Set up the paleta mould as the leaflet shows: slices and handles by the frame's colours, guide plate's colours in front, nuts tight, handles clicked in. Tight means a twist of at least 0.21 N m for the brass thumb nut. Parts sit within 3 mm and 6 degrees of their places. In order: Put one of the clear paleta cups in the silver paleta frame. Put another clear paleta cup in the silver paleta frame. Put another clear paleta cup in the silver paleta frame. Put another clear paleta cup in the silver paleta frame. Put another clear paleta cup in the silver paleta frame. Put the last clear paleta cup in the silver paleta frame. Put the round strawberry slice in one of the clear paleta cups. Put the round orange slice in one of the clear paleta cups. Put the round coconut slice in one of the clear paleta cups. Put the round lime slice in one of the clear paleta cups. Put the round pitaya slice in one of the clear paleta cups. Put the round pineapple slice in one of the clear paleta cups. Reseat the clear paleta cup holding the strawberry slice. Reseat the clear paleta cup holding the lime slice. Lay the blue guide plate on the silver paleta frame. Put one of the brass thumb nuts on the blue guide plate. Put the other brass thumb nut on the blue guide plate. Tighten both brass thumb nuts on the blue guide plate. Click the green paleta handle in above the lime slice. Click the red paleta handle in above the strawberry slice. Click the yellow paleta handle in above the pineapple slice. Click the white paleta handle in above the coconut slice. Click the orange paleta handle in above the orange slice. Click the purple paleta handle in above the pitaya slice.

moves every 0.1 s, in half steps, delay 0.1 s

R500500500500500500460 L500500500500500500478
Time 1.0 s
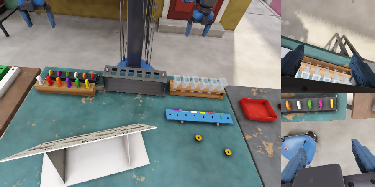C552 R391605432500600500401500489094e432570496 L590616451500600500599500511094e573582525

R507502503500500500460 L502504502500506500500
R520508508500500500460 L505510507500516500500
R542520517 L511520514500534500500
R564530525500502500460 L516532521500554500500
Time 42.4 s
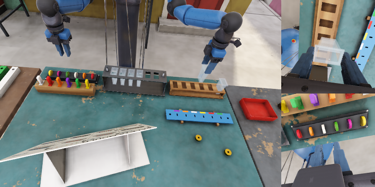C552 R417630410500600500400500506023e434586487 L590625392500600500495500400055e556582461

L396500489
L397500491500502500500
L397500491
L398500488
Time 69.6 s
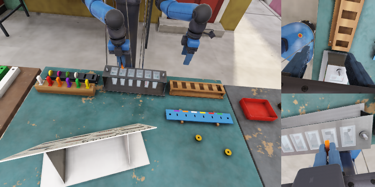C552 R489634401512599499401512507008e444584472 L571627412500600500493500400072e543587484

R500524502
R500534502502500500500
R500540500
R500536500
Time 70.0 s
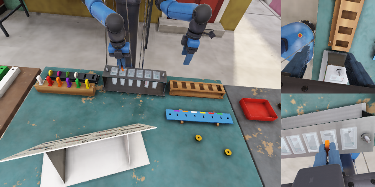C552 R489639402512599499401512507008e444584472 L571627412500600500493500400072e543587484

R498528500498500500508
R498514500
R500504502500500500500
hold
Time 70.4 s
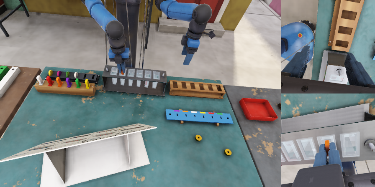C552 R489645402512599499401512507008e444584473 L571627411500600500493500400072e543587484

hold
hold
hold
hold
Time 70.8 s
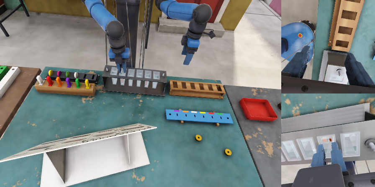C552 R489646402512599499401512507016e444584472 L571627411500600500493500400072e543587484

hold
hold
hold
hold
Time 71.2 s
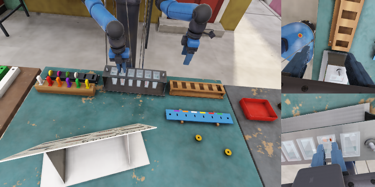C552 R489645402512599499401512507016e444584472 L571627412500600500493500400072e543587484

hold
hold
hold
hold
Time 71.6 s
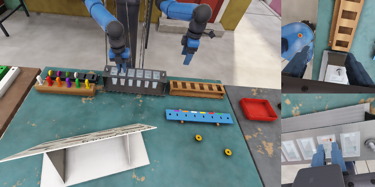C552 R489645402512599499401512507016e444584472 L571627411500600500493500400072e543587484

R500486500
R496472499500500500507
R484470501
R466476504
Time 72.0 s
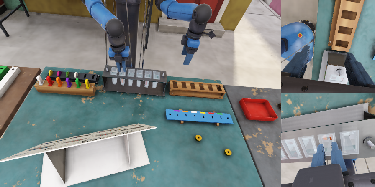C552 R488642402512599499401512507016e443584473 L571627411500600500493500400072e543587484

R440486507500498502500
R419498511
R407506513500500502500
R403510514501500504500
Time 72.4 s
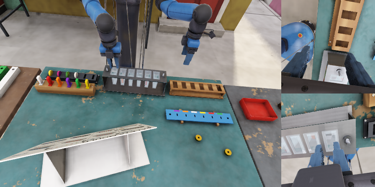C552 R476639403511599499401511506023e439586477 L571627411500600500493500400072e543587484

R403518514
R405524512498498502500
R406532511499498504500
R409538513
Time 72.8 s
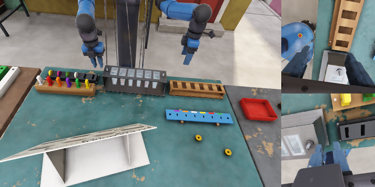C552 R455643406510599499401510505023e435586485 L571627412500600500493500400072e543587484

R409540513
R409540513501498504500
R412538510
R422534508
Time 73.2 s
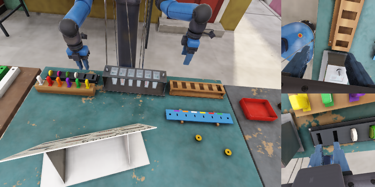C552 R434652409508600500400508504023e434587488 L571627412500600500493500400072e543587484

R442526507
R464516503499500504500
R482506501
hold
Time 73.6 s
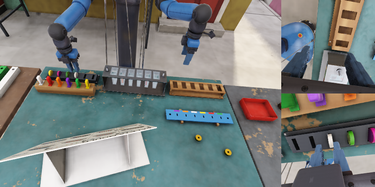C552 R421658410507600500400507504023e434586487 L571627411500600500493500400072e543587484

R500500500
hold
R500502500
R500514500
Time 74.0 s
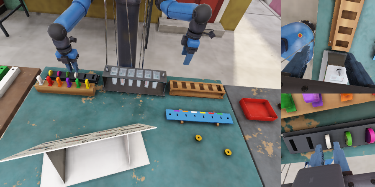C552 R420658410506600500400506504023e434586488 L571627412500600500493500400072e543587484

R502526500
R502530500
R500528500
R500518500
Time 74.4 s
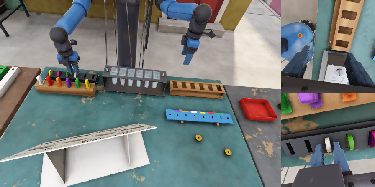C552 R421663410506600500400506504023e434586486 L571627412500600500493500400072e543587484

hold
hold
R500498500500500500497
hold
hold
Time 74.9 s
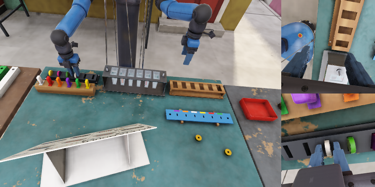C552 R421665410506600500400506504023e433586486 L571627412500600500493500400072e543587484

hold
R500500500500500500497
hold
R500500500500500500497
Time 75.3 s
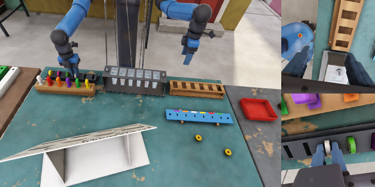C552 R421665410506600500400506504017e433586486 L571627411500600500493500400072e543587484

hold
R500498500500500500497
hold
R500500500500500500497
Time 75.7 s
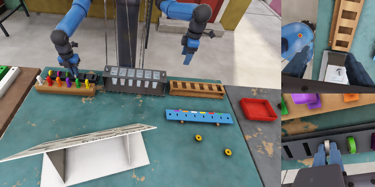C552 R421665410506600500400506504011e433586486 L571627412500600500493500400072e543587484

hold
hold
hold
R500500502500500500497
hold
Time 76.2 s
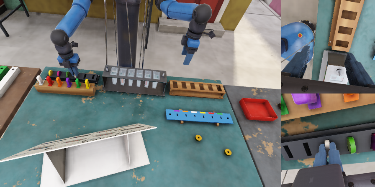C552 R421665410506600500400506504008e433586486 L571627412500600500493500400072e543587484

hold
R500500500
hold
R500498500
R500486500
R500470500
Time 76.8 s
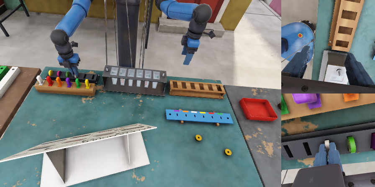C552 R421664410506600500400506504007e433586486 L571627412500600500493500400072e543587484

R500444500
R502422500
R512410500
R524410498
